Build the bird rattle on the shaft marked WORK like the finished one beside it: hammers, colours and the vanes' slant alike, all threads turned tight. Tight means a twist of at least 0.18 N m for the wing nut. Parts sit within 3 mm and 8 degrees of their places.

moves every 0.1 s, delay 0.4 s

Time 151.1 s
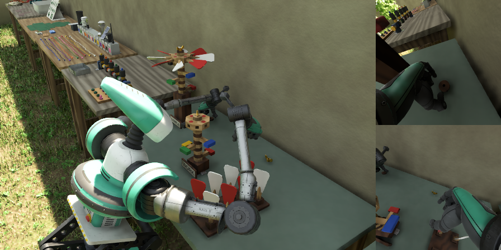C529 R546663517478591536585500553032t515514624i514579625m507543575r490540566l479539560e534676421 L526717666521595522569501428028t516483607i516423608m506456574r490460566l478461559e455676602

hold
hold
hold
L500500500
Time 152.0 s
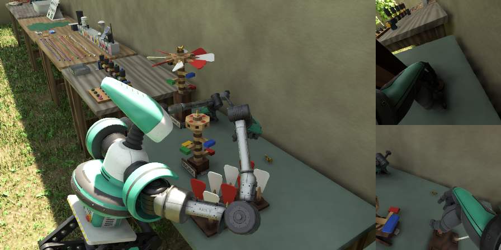C529 R546663517478591536585500553032t515514624i514579625m507543575r490540566l479539560e534676421 L527724668522595522569501428028t516483607i516423608m506456574r490460566l478461559e459679599

hold
hold
hold
L499500500
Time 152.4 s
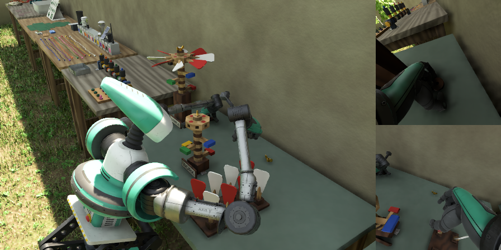C529 R546663517478591536585500553032t515514624i514579625m507543575r490540566l479539560e534676421 L527725668522595522569501428028t516483606i516423608m506456574r490460566l478461559e459680599

hold
Lt501496500i501505500
Lt501495500
Li501505500
Lt500496500i500505500
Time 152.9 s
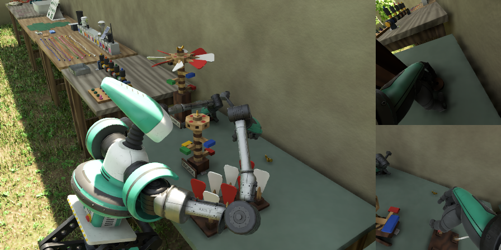C529 R546663517478591536585500553032t515514624i514579625m507543575r490540566l479539560e534676421 L527725668522595522569501428029t516483607i516423608m506456574r490460566l478461559e459680599

Li500505500
Li500505500
Lt500501500i500501500
Lt500501499i501502499m500500499r500500499
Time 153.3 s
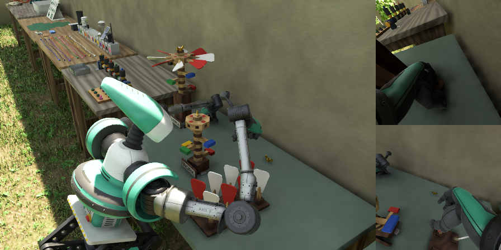C529 R546663517478591536585500553032t515514624i514579625m507543575r490540566l479539560e534676421 L527725668522595522569501428022t517479607i517428608m506456574r490460566l478461559e459680599

L500500500t500498499i501504498m500500497r500500497l501500498
Lt500495499i501505498
L500501500m500500497r500500497l501499497
Lt500494498i500507498m500500497r500500497
